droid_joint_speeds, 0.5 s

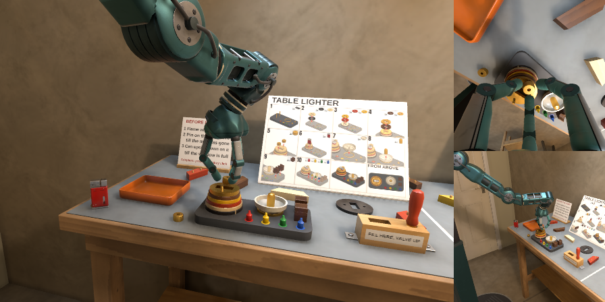R joints 39 41 47 31 -108 61, 482 -263 92, -1 -6 -100, -9 -99 6, 28, tips 0 -23 152, 19 11 152, -19 11 152. Torso joints 832. Base. Camera -139 -226 300, 97 -5 -24, -4 -100 4

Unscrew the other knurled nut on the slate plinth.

[-0.01, -0.43, 0.77, -0.08, 0.93, 1.95, 0.81, 0.000, 0.000, 0.000, 0.000, 0.000, 0.000, 0.000, 0.000, 0.000, 0.000, 0.000, 0.000, 0.000]
